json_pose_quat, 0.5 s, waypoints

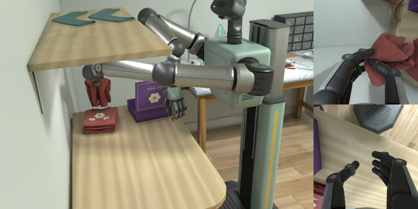R 333 -27 98, 0 0 -100, -41 91 -1, 30, tips 0 -25 145, 23 23 147, 0 23 146, -23 22 147. L 644 -318 239, -14 -91 -38, 6 37 -93, 1, tips 0 12 142, 23 10 142, 0 -6 148, -23 3 144. Base. Camera 708 1235 750, -21 -89 -41, -97 25 -5
{"right": {"position": [0.333, -0.027, 0.098], "rotation": [0.002, -0.211, 0.978, -0.002], "gripper": 0.030, "thumb": [0.000, -0.025, 0.145], "index": [0.023, 0.023, 0.147], "middle": [0.000, 0.023, 0.146], "ring": [-0.023, 0.022, 0.147]}, "left": {"position": [0.644, -0.318, 0.239], "rotation": [0.045, -0.064, -0.828, 0.556], "gripper": 0.001, "thumb": [0.000, 0.012, 0.142], "index": [0.023, 0.010, 0.142], "middle": [0.000, -0.006, 0.148], "ring": [-0.023, 0.003, 0.144]}, "base": [0.000, 0.000, 0.000]}

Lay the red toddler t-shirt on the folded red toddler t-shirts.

{"right": {"position": [0.332, -0.027, 0.098], "gripper": 0.031, "middle": [0.000, 0.024, 0.147], "ring": [-0.023, 0.022, 0.146]}, "left": {"position": [0.661, -0.198, 0.119], "rotation": [0.027, -0.074, -0.950, 0.302], "gripper": 0.000, "thumb": [0.000, -0.003, 0.135], "index": [0.023, 0.011, 0.141], "middle": [0.000, 0.011, 0.140], "ring": [-0.023, 0.009, 0.141]}}
